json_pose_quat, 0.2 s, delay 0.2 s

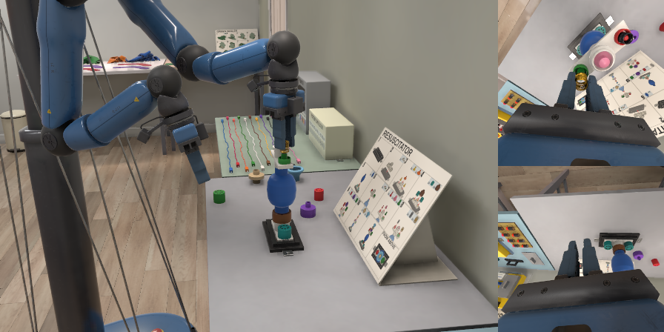R 356 -289 232, 33 -9 -94, -23 96 -17, 12. L 542 -180 276, 0 0 -100, 70 71 0, 22. Base. Camera 532 -1345 623, -6 94 -33, 100 6 -3
{"right": {"position": [0.356, -0.289, 0.232], "rotation": [0.159, -0.131, 0.976, -0.066], "gripper": 0.012}, "left": {"position": [0.542, -0.180, 0.276], "rotation": [0.002, 0.379, 0.925, 0.001], "gripper": 0.022}, "base": [0.000, 0.000, 0.000]}

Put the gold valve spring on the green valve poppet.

{"left": {"position": [0.542, -0.180, 0.260], "gripper": 0.016}}
